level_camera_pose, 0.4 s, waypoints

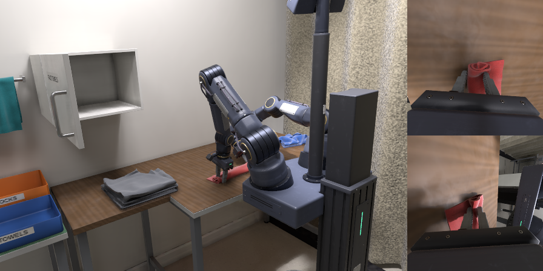R 221 637 1586, 45 63 -63, 37 -77 -52, 12. L 50 642 1418, -10 98 14, -57 -18 80, 38. Base. Camera 665, -2 28 96, 100 6 0
R555659646545563437537423448012 L513661605490598514443482580038 B500500500

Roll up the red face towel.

R555659646545563437537423448010 L513661604490599514443483581035
